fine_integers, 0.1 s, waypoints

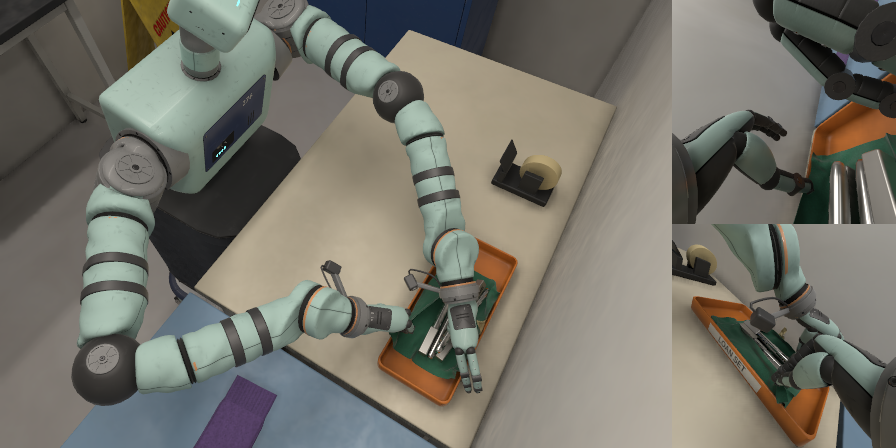R 585 -143 58, 13 34 -93, 91 32 25, 0, tips 9 40 104, 15 39 104, 1 43 108. L 719 -159 61, 44 -29 -85, -44 75 -49, 68, tips 13 0 104, 18 -79 105, 4 -82 105. Base. Camera 654 -457 883, -28 44 -85, 85 52 -1
58473,-14298,5784,-16954,-24837,-5519,0,886,4040,10380,1538,3910,10432,87,4279,10754,71931,-15872,6144,-7968,26075,-6001,6774,1343,8,10445,1766,-7858,10542,378,-8194,10493,0,0,0

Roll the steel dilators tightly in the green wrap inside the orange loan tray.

58516,-14249,5766,-17102,-24815,-5406,0,1424,5311,9896,1647,3047,10049,362,3453,10323,71842,-15597,7417,-7956,26083,-5996,5662,1281,-574,10468,1751,-7220,10498,375,-7477,10534,-9,26,1
